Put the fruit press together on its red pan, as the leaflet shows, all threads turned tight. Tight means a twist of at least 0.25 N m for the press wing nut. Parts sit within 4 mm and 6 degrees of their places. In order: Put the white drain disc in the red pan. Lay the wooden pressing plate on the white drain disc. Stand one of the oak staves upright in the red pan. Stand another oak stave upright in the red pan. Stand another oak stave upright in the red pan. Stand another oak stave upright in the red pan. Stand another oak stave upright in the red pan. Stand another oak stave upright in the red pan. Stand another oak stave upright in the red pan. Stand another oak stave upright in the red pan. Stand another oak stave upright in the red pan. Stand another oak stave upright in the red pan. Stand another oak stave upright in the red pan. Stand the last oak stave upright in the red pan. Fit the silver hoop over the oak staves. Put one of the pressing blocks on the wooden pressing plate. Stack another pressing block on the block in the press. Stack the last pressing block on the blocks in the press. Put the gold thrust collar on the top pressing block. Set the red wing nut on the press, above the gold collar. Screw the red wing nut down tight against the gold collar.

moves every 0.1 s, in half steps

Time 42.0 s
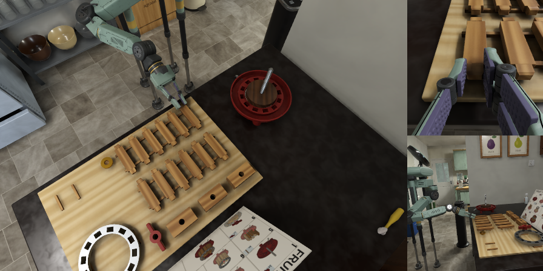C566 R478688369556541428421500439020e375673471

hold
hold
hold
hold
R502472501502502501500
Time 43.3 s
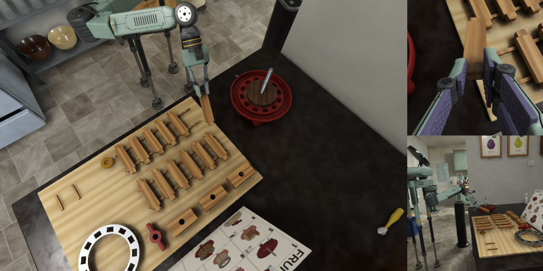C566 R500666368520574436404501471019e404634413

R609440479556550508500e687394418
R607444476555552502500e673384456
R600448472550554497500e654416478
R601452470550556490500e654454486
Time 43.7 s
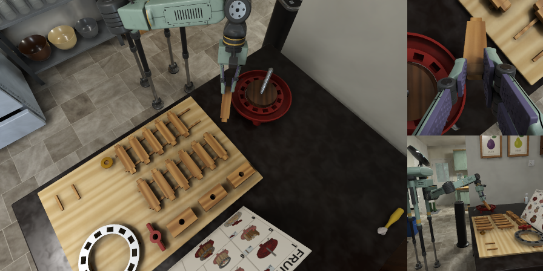C566 R525652363497596472401500513019e441614401

R597464469545556487500e639472499
R597468467540560481500e637480507
R599474468537564479500
R606482472531572475500
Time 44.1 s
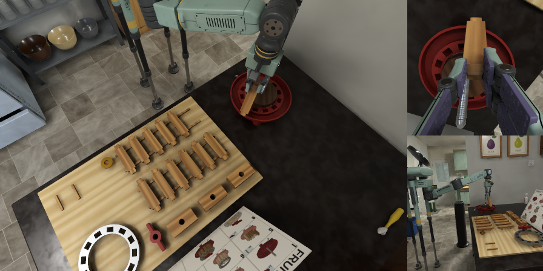C566 R545645357503600504415501552019e471610402

R612490475527580474500
R613496486520584472500
R608502499513582472500
R591504524509572473500
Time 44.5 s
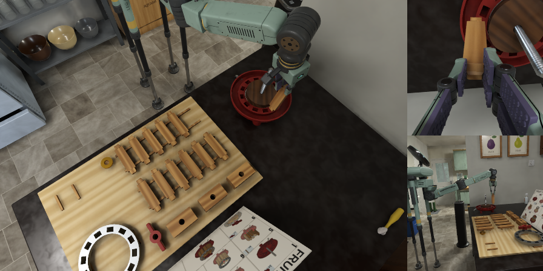C566 R568643355526596512456501590019e488612406

R570504547506562477500
R533506573502540484500
R503506585503518490500
R484508585
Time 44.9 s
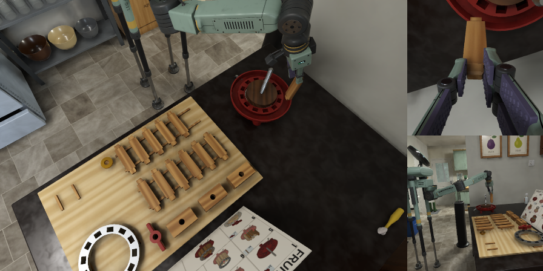C566 R578644367539592504485502599019e474615401

R482506570
R487506544500500500500
R494504517
hold
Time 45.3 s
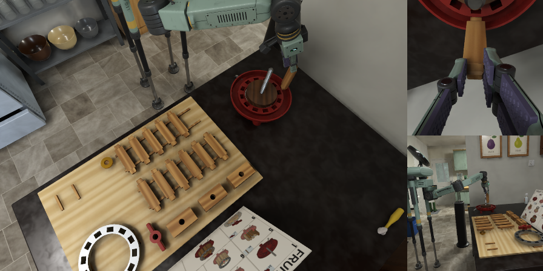C566 R575645379540591504486502599019e467614400

hold
hold
hold
R496508499
R492516498
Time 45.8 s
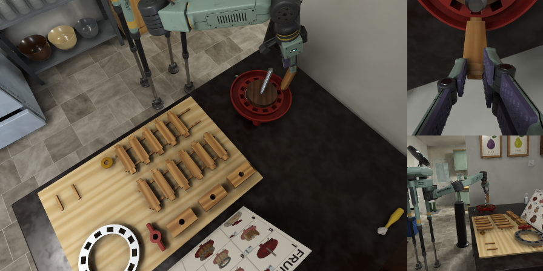C566 R575645379540591504486501599019e467615400

R492522498
R495524497
R499522498
R500518500
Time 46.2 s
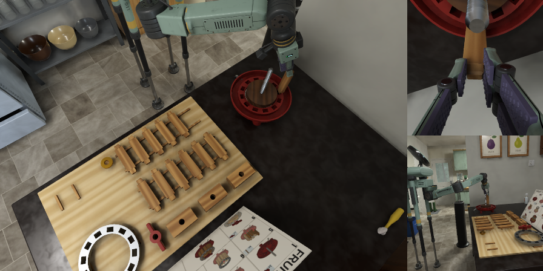C566 R574650378540591505486501599019e465617399

R500518500
R498518499
R500518500e501514496
R500516500e501516496
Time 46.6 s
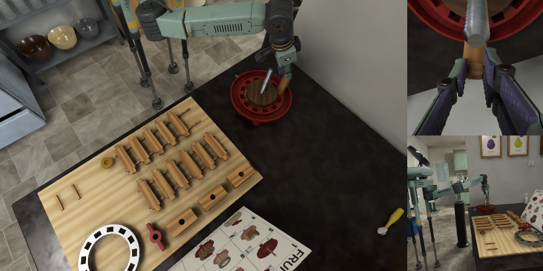C566 R574654378540591504486501599019e464619399

R500510500
R500504500
hold
hold
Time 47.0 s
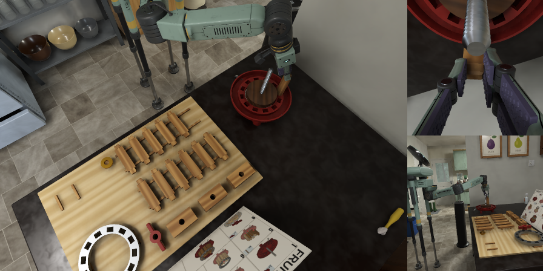C566 R574655378540591504486501599019e464621398

R500502500500500500510
R500502500500500500506
hold
hold
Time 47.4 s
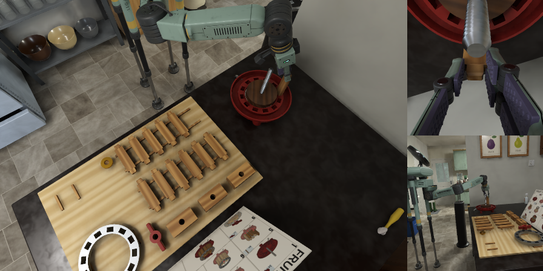C566 R574655378540591505486501599025e464621398

hold
hold
R498474499499498502500
R490444497498492508500
R469412492495474519500
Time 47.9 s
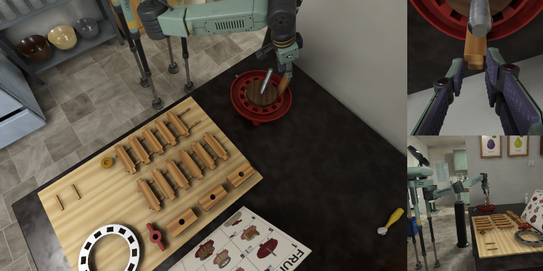C566 R572648378537593505482502598025e466618399

R445400488491456533500
R417406485485440542500
R393426483478434546500
R376454478472434544500
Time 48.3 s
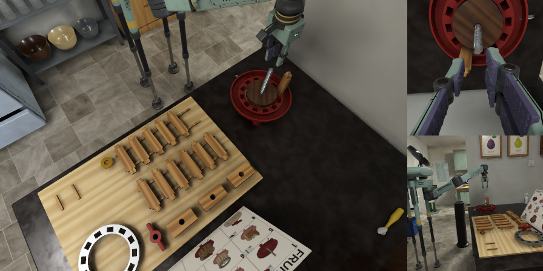C566 R558632375512599505448502586025e472604405

R365474477469434541500
R363492479466438537500
R363500479463440532500e381478506
R363506479460440527500e360488513
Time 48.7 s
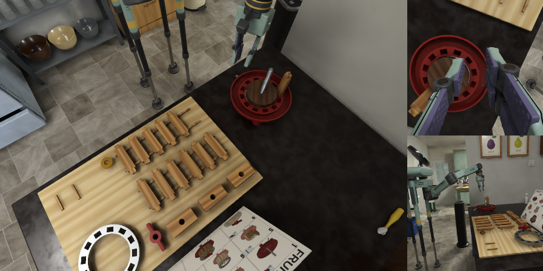C566 R527629371489596476413502550025e454596406

R365514479459440522500
R368528482459442516500
R372544483458440512500
R382560484457442507500
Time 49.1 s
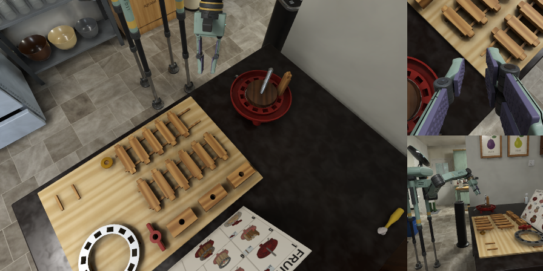C566 R501636367496583444400501508025e420599413

R392572486458444503500
R404582489459446498500
R410590489462446494500
R414596488464448489500
